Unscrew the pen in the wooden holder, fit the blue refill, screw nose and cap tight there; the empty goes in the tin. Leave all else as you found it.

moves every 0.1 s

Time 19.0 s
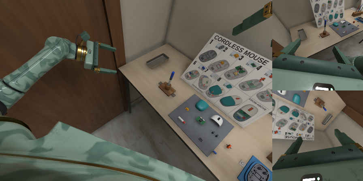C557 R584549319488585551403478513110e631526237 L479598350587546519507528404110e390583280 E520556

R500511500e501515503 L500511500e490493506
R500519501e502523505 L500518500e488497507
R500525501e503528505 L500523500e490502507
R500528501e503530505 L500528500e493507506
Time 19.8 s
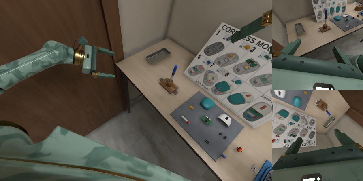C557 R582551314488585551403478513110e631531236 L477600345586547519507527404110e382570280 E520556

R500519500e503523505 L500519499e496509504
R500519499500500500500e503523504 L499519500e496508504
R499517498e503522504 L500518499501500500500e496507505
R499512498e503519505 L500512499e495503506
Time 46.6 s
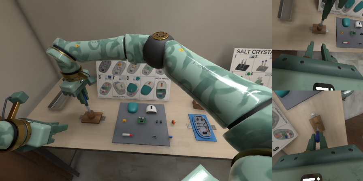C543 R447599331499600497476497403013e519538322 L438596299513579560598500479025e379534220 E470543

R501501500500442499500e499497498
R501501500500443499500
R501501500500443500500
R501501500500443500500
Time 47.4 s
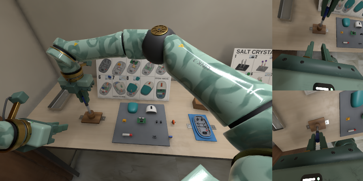C543 R447599331499600497600500490013e518534321 L438597299513579560598500479025e379534220 E470543

R501501500500443500500
R501501500501448500500
R501501500501468500500
R501501500500489499500
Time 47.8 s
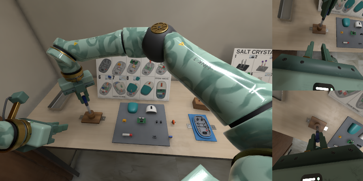C543 R447599331499600498582502557013e518533321 L438596299513579560598500479025e379534220 E470543

hold
hold
R500500500500500500500
hold
hold
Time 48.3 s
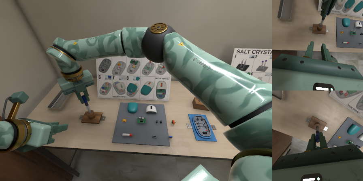C543 R447599331500600497582502558013e518533321 L438596299513579560598500479025e379534220 E470543

hold
R500499500500500500500
hold
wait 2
R501500499500500500515
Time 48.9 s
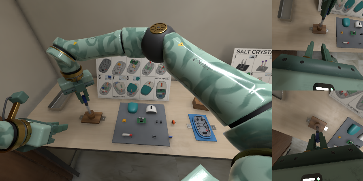C543 R447599331500600497582502558013e518533320 L438596299513579560598500479025e379534220 E470543

hold
hold
R500499500
R500499500500501500500
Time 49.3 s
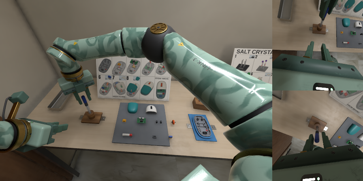C544 R447599331500600497582502558028e518533320 L438596299513579560598500479025e379534220 E470543

R500500500501518499500
R501501499501541499500
R501501499501554500500
R501500500500557500500
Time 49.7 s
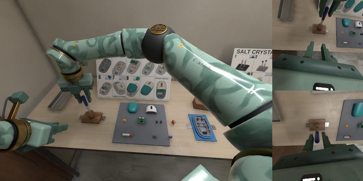C543 R447600331500600498599500512028e518534321 L438596299513579560598500479025e379534220 E470543

R501499500500557500500
R500499499500557500500
R500500499500557500500
R500500499501558499500
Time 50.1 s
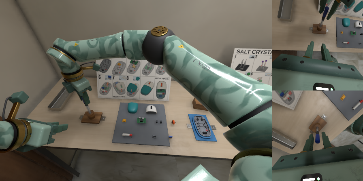C543 R447600331500600497566498425028e518535321 L438596299513579560598500479025e379534220 E470543

R500499500501557499500
R500499499500557500500
R500499500500557500500
R500500499501557500500
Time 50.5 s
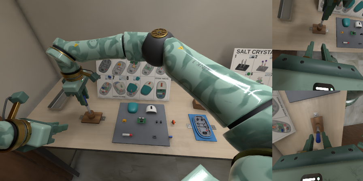C544 R447599331500600497488497401028e518536321 L438596299513579559598500479025e379534220 E470543

R500500499501558500500
R501499499500558500500e502508502
R501499500500557500500
R500500500500557499500
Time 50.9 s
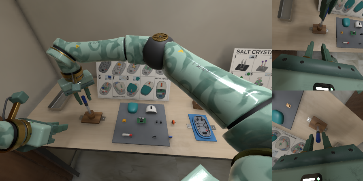C544 R447600331500600497417498444028e519539322 L438597299513579560598500479025e379534220 E470543

R500500499500557499500
R500499499501558500500
R501499500501558500500
R501500500500557500500
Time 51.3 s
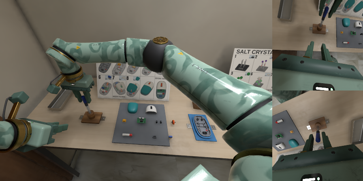C543 R448600331500600498403500526028e519542322 L438597299513579560598500479025e379534220 E470543

R500500499500557500500
R500499499500558499500
R500499499500557499500
R500499500500557500500
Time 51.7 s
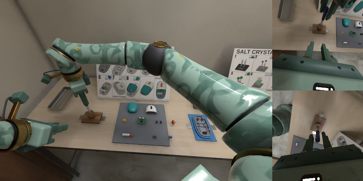C543 R447600331500600497456502590028e519544322 L438597299513579560598500479025e379534220 E470543

R500500500500557500500
R500500499500557500500e499512500
R500499499500549500500
R500499500500538500500
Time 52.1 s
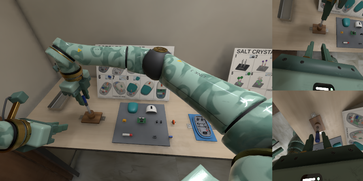C544 R448599331500600497531503595028e519548322 L438596299513579559598500479025e379534220 E470543

R500499500500532500500
R500500499500529499500e497514496
R500500499500518500500
R501500499500506500500
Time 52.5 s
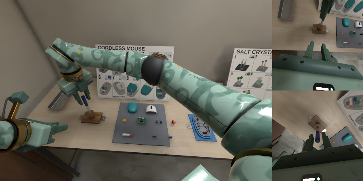C543 R447600331500600497561502579028e518553321 L438596299513579560598500479025e379534220 E470543

hold
hold
R500499500500500500472
hold
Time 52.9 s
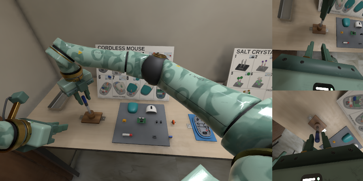C543 R448600331500600497561502579014e518553321 L438597299513579559598500479025e379534220 E470543

hold
hold
R500499499501496500500
R500499499501476500500e500500500
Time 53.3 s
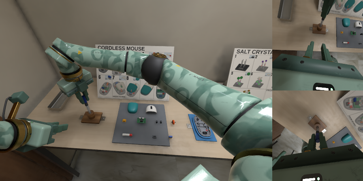C544 R447600331500600498556502583013e518552321 L438597299513579559598500479025e379534220 E470543

R500500500500455500500
R501500500500445500500
R501499500500443500500
R501500500500443500500
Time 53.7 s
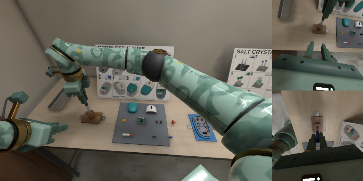C543 R447599331500600498479502598013e518550322 L438596299513579560598500479025e379534220 E470543

R501500500500443500500
R501500500500442500500
R501500500500443500500
R501500500499443500500
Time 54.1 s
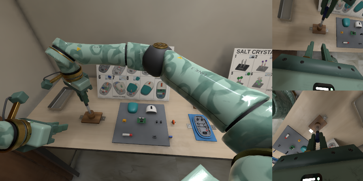C543 R447599331500600498413501549013e519545322 L438596299513579560598500479025e379534220 E470543

R501500500500443500500
R501500500500442500500
R501500500500442500500
R501500500500443500500
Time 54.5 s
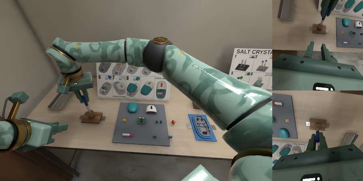C543 R447599331500600498406499465013e519542322 L438596299513579560598500479025e379534220 E470543

R501500500500443500500e499497500
R501500500500443500500
R501500500500443500500
R501500500500443500500
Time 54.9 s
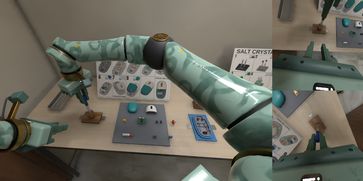C543 R447599331499600498464498407013e519539322 L438596299513579560598500479025e379534220 E470543

R501500500500443500500
R501500500500442500500
R501500500500442499500
R501500500500442499500
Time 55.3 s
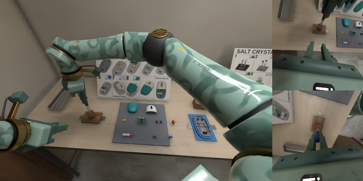C543 R447599331500600497537498407013e518537321 L438596299513579560598500479025e379534220 E470543

R501500500500443500500
R501500500500443500500
R501500500500443500500
R501500499500442500500
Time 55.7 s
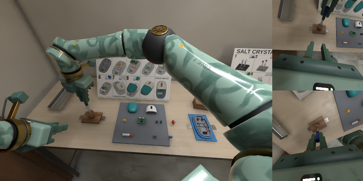C543 R447599331499600498597500477013e518534321 L438596299513579560598500479025e379534220 E470543

R501500499500442500500
R501500500500443500500
R501500500500447499500
R501495500500467499500
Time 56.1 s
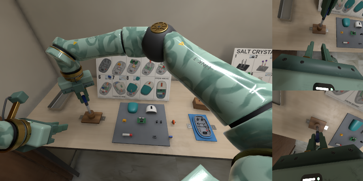C543 R447599331500600498585501553013e518533321 L438596299513579560598500479025e379534220 E470543

R501489500500487500500
R501485500500498500500
R500486499
R500491499
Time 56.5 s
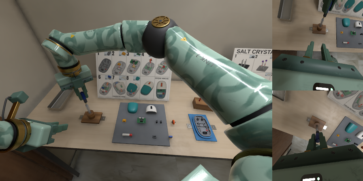C543 R447593331500600498582501557013e518529320 L438596299513579560598500479025e379534220 E470543

hold
hold
hold
R500493499
R500485499e501495499 L501500501
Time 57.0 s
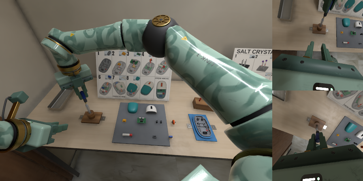C544 R448592331500600497582501557013e518528320 L438596299513579559598500479025e379534220 E470543

R502474500501500501500e505489500 L503501507501499500500
R507467501501500502500 L506504517502498500500
R517464502503499505500 L511507532504496499500
R529463503505498509500 L515509544505495499500
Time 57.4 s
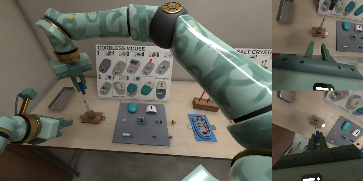C543 R451579332496600500582503558013e525522321 L440598307511578562598500482025e382536227 E470543

R541465504507498512500 L516510547505495499500
R548467505508498514500 L514509544505496499500
R551467505509497516500 L509509536
R551468504509497516500 L506507528502499500500
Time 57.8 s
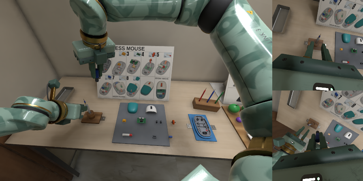C544 R470565334475596513578512561013e555516326 L445603325509574567599500487025e390542241 E470543

R550469504509497515500 L503504520
R545471504508498514500 L501503512
R534478503506498511500 L500501505
R522485502504499507500 L500500501500500500474
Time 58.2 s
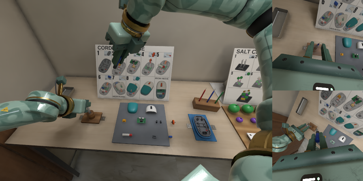C543 R488553336456587523573520566013e583519323 L446605331508573567599500488025e393543245 E470543

R511493501502499503500
hold
hold
hold
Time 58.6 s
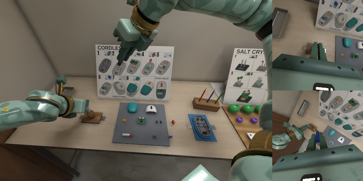C544 R491552336453585524572521567013e587520321 L446605331508574567599500488004e393543245 E470543

R500499499
hold
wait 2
L500493500
L500485499
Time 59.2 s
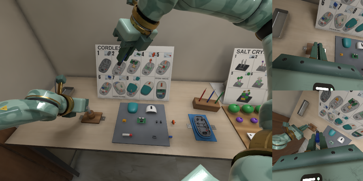C544 R491551336453585524572521567013e587520321 L446603331508574567599500488004e393543245 E470543

L500474499
L501465499
L500460499
L500458499
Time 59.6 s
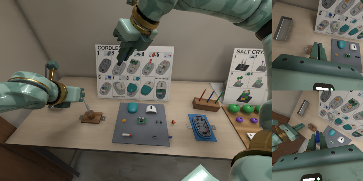C544 R491552336453585524572521567013e587520321 L446588331508573567599500488004e392534243 E470543

L499459500500498498500
L497465502500495495500
L490477505499487488500
L483491508497478480500
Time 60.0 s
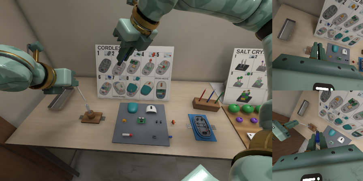C543 R491551336453585524572521567013e587520321 L443576333508573568599487502004e392526241 E470543

L476504511497470473500
L472512513497466469500
L471515513497464467500
L471515513496463466500e495515497
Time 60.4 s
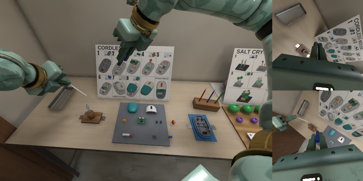C544 R491551336453585524572521567013e587520321 L431581338508573568569447549004e390532240 E470543

L471515514496463466500e497514499
L472516514497463466500e498515500
L471520513497462466500
L470523513496463466500
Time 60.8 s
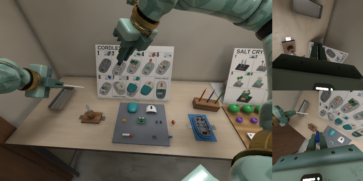C544 R491551336453585524572521567013e587520321 L419589344507573568501432573004e389539240 E470543

L471527513496464467500
L471530513496463466500
L471531513497462466500
L471531513497462466500
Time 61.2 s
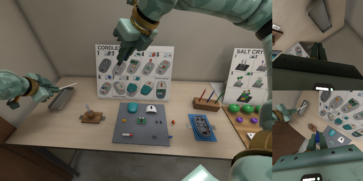C544 R491551336453585524572521567013e587520321 L406602350507573568432453557004e390549242 E470543

L472531513497463467500
L473531513496465468500
L477530511497471473500
L483528508498478480500
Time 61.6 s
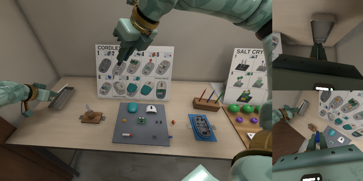C544 R491551336453585524572521567013e587520321 L396616355507574567402493518004e396559247 E470543

L491522504499487489500
L497513502500495496500
L499505501
hold
